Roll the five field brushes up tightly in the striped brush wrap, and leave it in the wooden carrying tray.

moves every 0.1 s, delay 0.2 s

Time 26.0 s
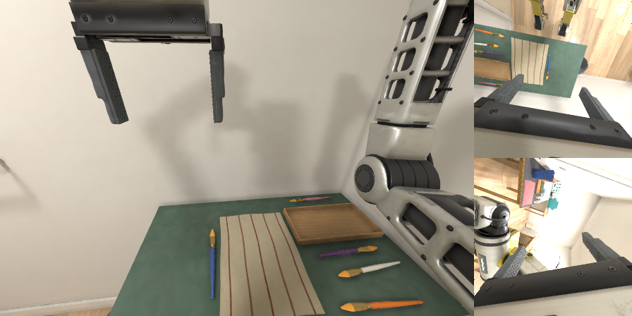C527 R550479265478517404548416474110e569540305 L478514299500600500400500495110e421476259 E497527

R429539529516531501500e533498490
R442549537520527499500e533497488
R455556543522523497500e530497486
R469561547524520494500e530497486
R483565549525516492500e529498486
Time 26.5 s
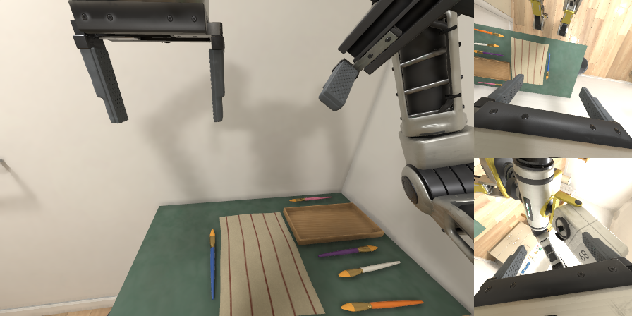C527 R518505284438545436523432430110e585540300 L478514299500600500400500495110e421476259 E497527

R495566549525512490500e526498485
R506565546524509489500e526498484
R517563542522505487500e524498483
R525561538520502486500e521499484
R530558533519500485500e520499484
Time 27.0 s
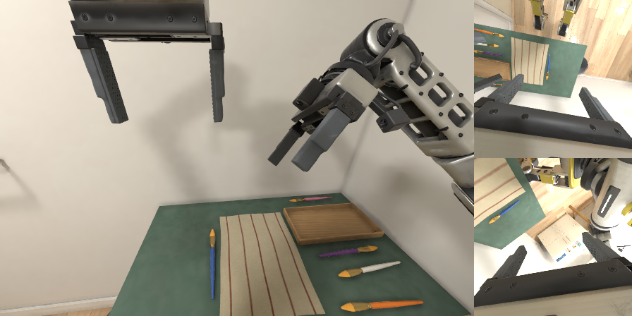C527 R520541308443578472499466406110e599540292 L478514299500600500400500495110e421476259 E497527

R534554528516498485500e518499484
R537549522514496485500e517499484
R539545518512495485500e515500485
R539540513509494485500e513500486
R537535509507493486500e512499487
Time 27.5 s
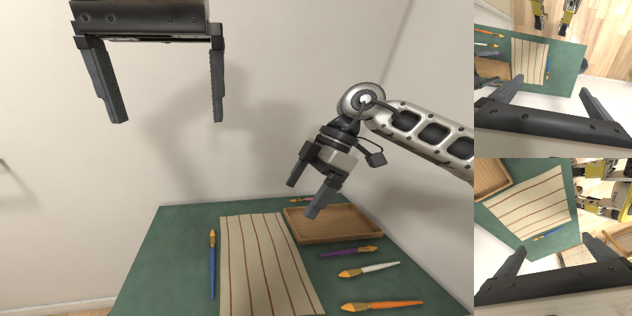C527 R537567321466594491499491400110e609540283 L478514299500600500400500495110e421476259 E497527

R535531506506493488500e511500487
R532528504505493489500e510500488
R529524502504494490500e508501489
R526520501502494491500e506501492
R522517499501495492500e505500493
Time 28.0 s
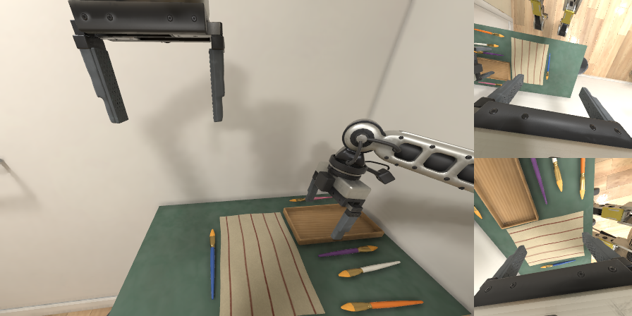C527 R557585324490599499513500401110e615540276 L478514299500600500400500495110e421476259 E497527

R518513499501496494500
R514510499501497495500
R510507499501498496500
R506504499500498498500
hold
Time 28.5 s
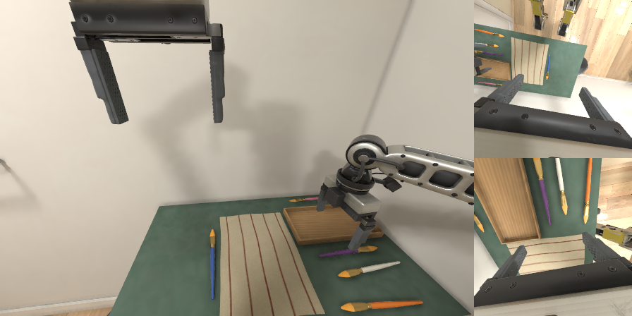C527 R565591323500600500519500402110e617541273 L478514299500600500400500495110e421476259 E497527

hold
hold
R503500499500500500460 L497512498500493500460
R507501498500500500460 L494524496500486500460
R510502497500500500460 L492530494500483500460
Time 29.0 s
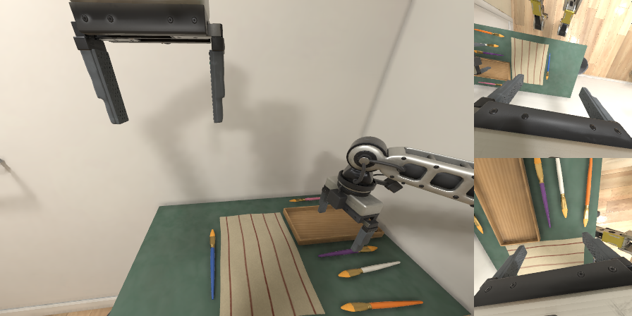C527 R566591323500600500520500402089e617541272 L477518299500600500401500488092e420476259 E497527

R511502497500500500460 L492531494500483500460e485507500
R513502497500500500464 L493531495500483500460e484510504
R514503497 L493531495500483500500e484512506
R516503496 L493530494500482500500e486509503
R517503495 L492530494500482500500e490505499
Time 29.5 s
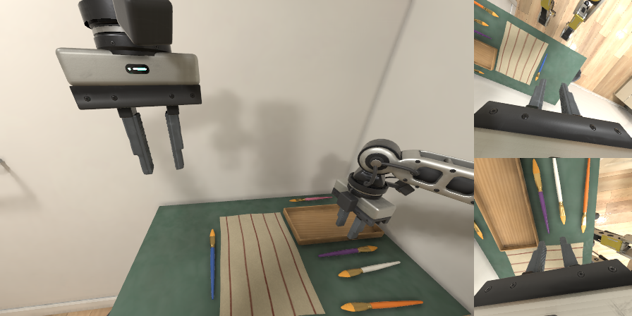C527 R573593321500600500520500402028e620541267 L473534296500600500410500457027e412480259 E497527

R517503495 L492531495500483500500e490505499
R517504495 L493531495500483500500e489510504
R517504496 L493531494500482500500e490509504
R517504495 L492531494500482500500e493505501
R517504495 L492530494500483500500e493505502
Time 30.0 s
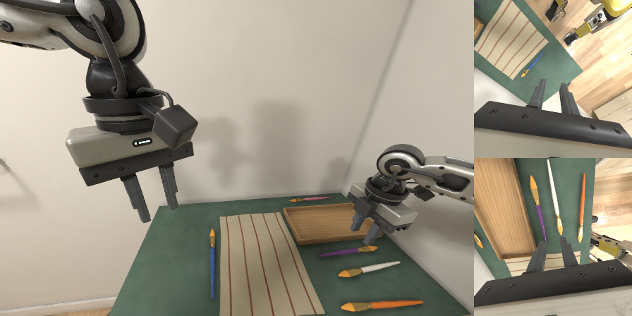C527 R582594319500600500520500402028e624541260 L469550293500600500427500431027e406484260 E497527

R516505496 L493531495500483500500e491510506
R515506497 L493531495500482500500e493510507
R513506496500501500500 L492531495500482500500e496506504
R512507496 L492530494500483500500e497505504
R510508497 L493531494500483500500e494511509
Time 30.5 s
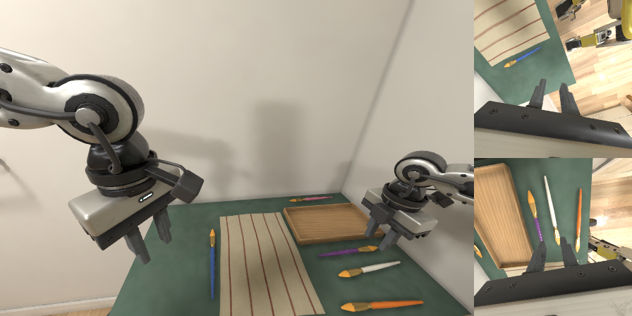C527 R590597316500600500519500402028e626541253 L465567290500600500454500411027e403488263 E497527

R508509498 L493531495500482500500e493514511
R506510499 L492531495500482500500e491518512
R503510499 L492531494501483500500e489523514
R501509500 L492532494500483500500e489527515
R500509500 L493535495500483500500e490531516
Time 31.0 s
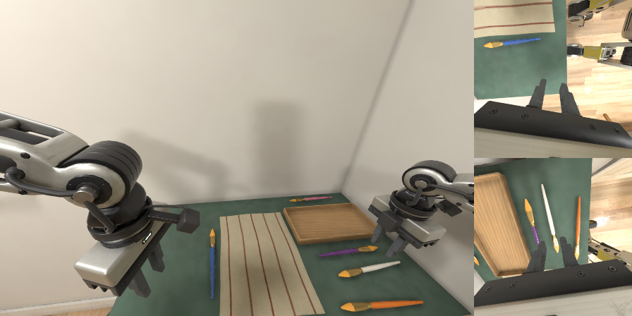C527 R594603315500600500519500402028e626541251 L460586286500600500489500401027e399497269 E497527

R500509500 L494537495500484500500e490534516
R500507500 L495535497500488500500e492536515
R500506500 L497532498501493500500e491535512
R500506500 L498526499501496500500e495531509
R500505500 L499518499e498520506
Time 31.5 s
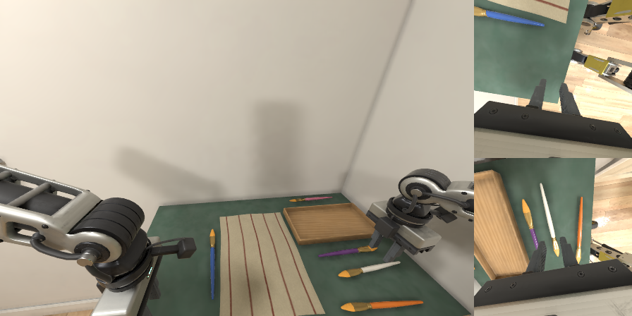C527 R594607315500600500519500402028e626542251 L458605284500600500511500401027e394516277 E497527

L500509500500500500500
L501503500
hold
L500500501
E499502
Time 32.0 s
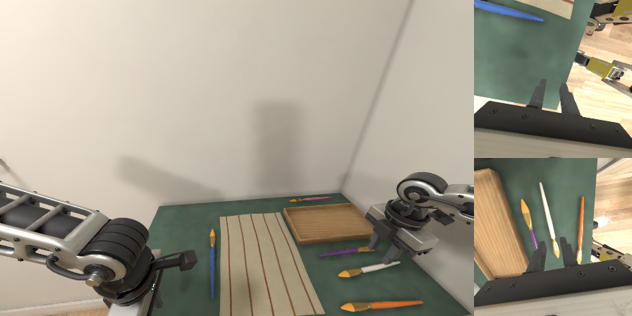C527 R594608315500600500519500402028e626542252 L458609284500600500511500401027e394521279 E497527

E493518
E481545
E470570
E466579
E473564
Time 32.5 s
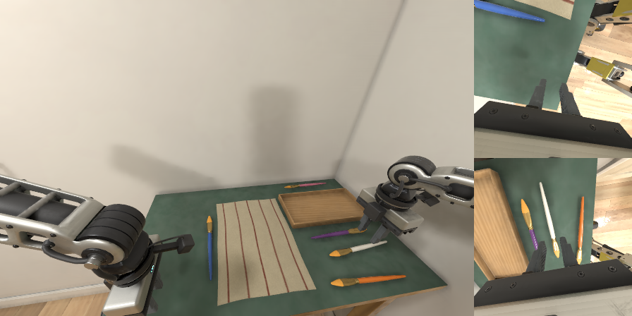C538 R586603324500600500527500404028e624538263 L453604282500600500520500402027e390517271 E492538

hold
hold
hold
hold
hold
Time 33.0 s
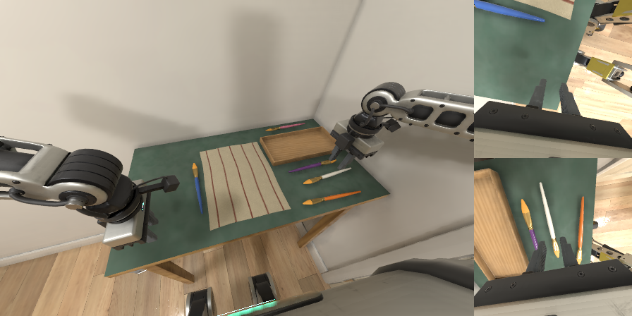C549 R579600332500600500534500406028e621534274 L449600280500600500527500404027e387513264 E488548

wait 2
R502512502500501500500
R504525505500502500500
R504528505
R502524504501501500500
R501521502
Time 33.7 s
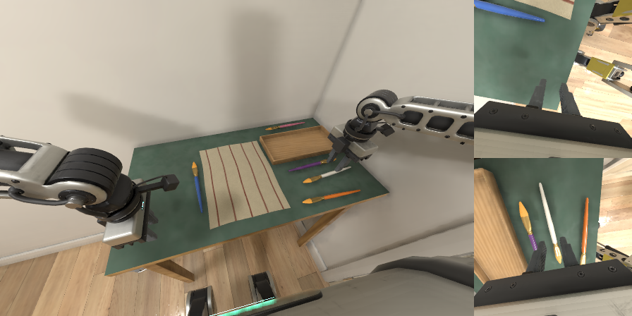C549 R580609334500600500532500405028e620536276 L449600280500600500527500404027e387513264 E488548

R500517501500501500500
R501509500
hold
R500500500
hold
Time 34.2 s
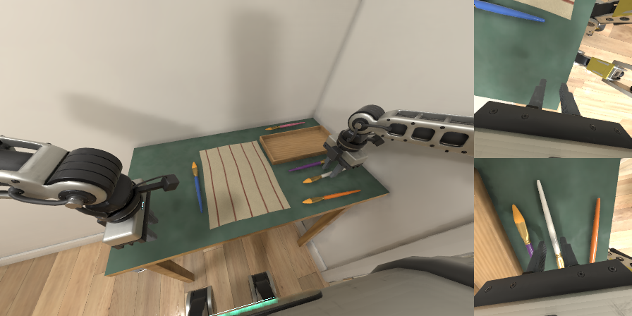C549 R581615334500600500531500405028e619537277 L449600280500600500527500404027e387513264 E488548

hold
R500502500
R500504500
R500504500
R500504500
R500505500
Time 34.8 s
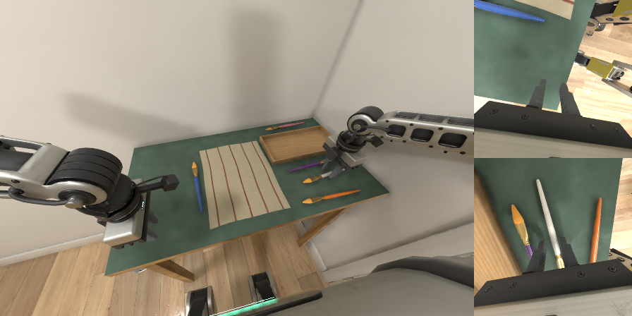C549 R581616334500600500531500405028e619538277 L449600280500600500527500404027e387513264 E488548

R500505500
R500504500
R500504500
R500505500
R500505500
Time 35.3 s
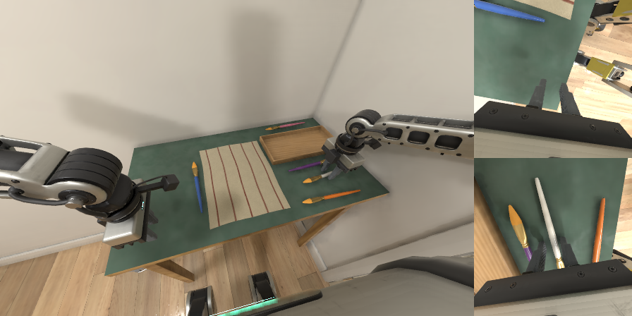C549 R581619334500600500531500405028e618538278 L449600280500600500527500404027e387513264 E488548

R500500500
hold
hold
hold
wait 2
R500499499500500500472
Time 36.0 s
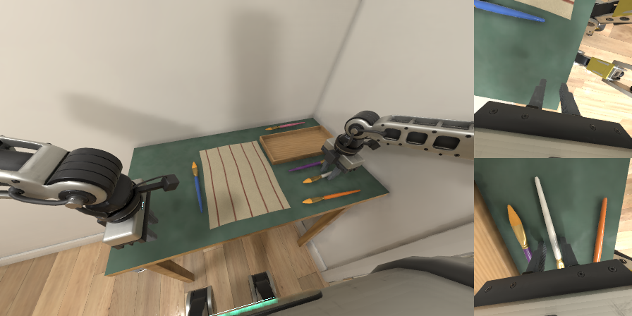C549 R581619334500600500531500405028e618539278 L449600280500600500527500404027e387513264 E488548

R500498499
hold
R500497500
R500484500
R497470499
R485467495
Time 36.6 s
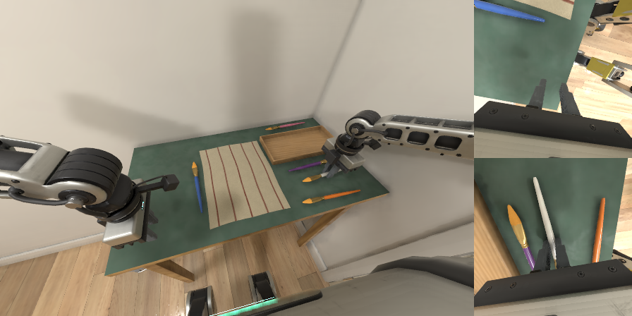C549 R581616334500600500531500405011e619538277 L449600280500600500527500404027e387513264 E488548

R472473490
R461485487
R455497484499501500500
R453502483
R453502483500501500500
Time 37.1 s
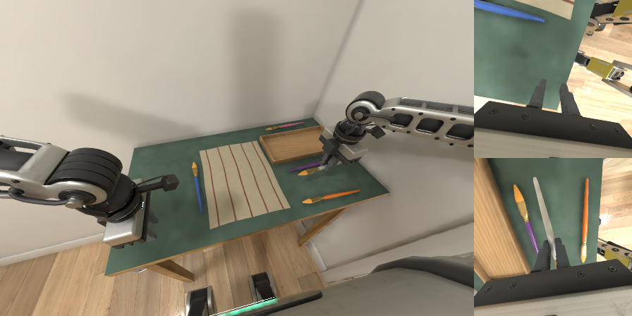C549 R567604329500600500531500405011e617537281 L449600280500600500527500404027e387513264 E488548

R453502483e482505525
R453502483500501500500
R453501484
R453502483500501501500
R453502483500501501500
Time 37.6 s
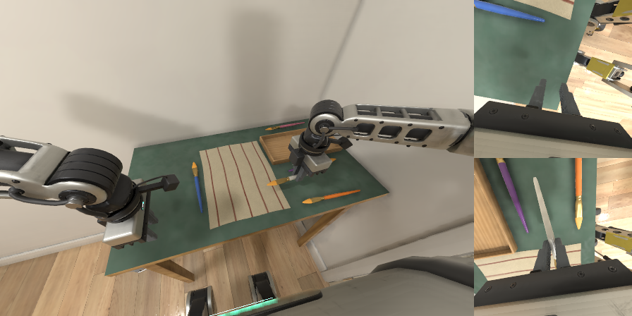C549 R541606320501600500529500404011e606541295 L449600280500600500527500404027e387513264 E488548

R454501484500501500500
R457501485
R461502486500501500500
R466502487e468504516
R472501490
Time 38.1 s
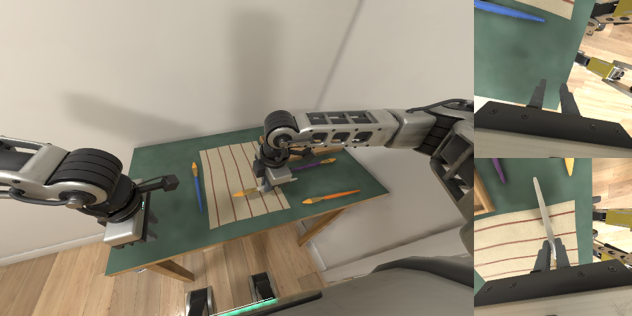C549 R517606311501600500528500404011e586547308 L449601280500600500527500404027e387513264 E488548

R484500495
hold
hold
hold
R500509502
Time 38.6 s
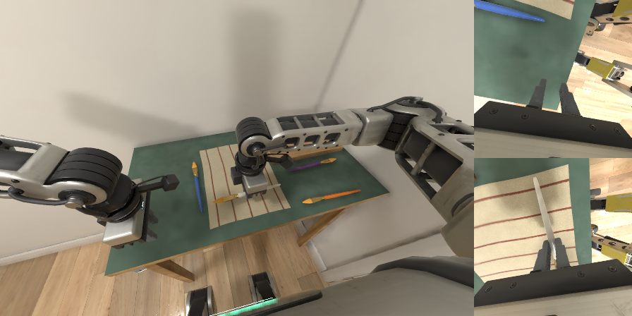C549 R507607308500600500527500404011e579548311 L449600280500600500527500404027e387513264 E488548

R501517503
R501520503
R501519502
R500517501
R500512500
